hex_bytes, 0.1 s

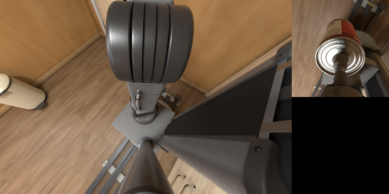R 11 342 466, 0 100 -1, 100 0 3, 0. Base. Camera 1090, 0 93 36, 100 0 0

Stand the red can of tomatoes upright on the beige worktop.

7EA8B970D8057FA873FFF800800800
